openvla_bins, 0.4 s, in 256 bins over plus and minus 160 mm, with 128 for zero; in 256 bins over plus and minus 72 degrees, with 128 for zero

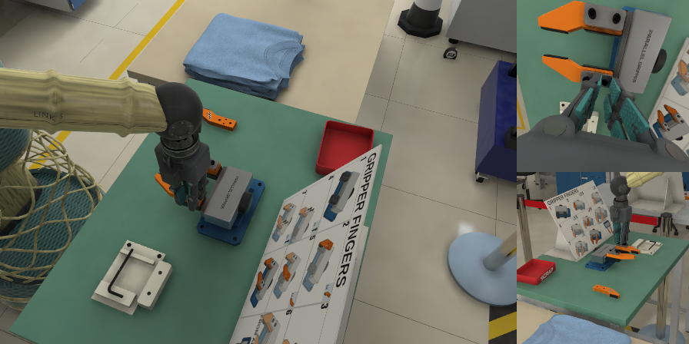R -133 43 812, -2 59 81, 88 39 -26, 16. Camera 787, 2 -59 -81

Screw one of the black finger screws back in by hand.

138 128 129 130 77 58 37
